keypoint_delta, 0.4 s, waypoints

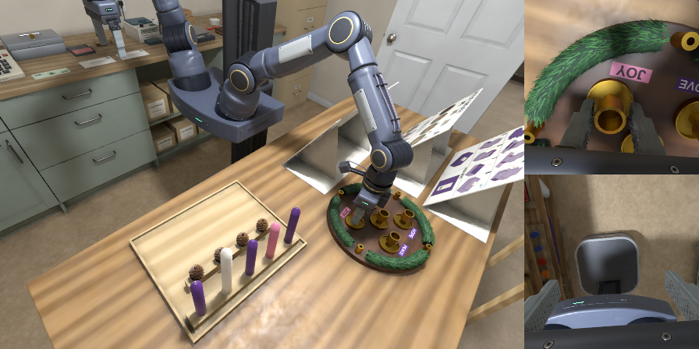R -416 307 818, 0 100 0, -72 0 70, 110. L 328 587 463, 0 100 0, 56 0 83, 36. Base. Camera 643, 6 69 72, 100 -9 0

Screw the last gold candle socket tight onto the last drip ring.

R500500500500500500500500500 L499500499454500509545501493 B500500500
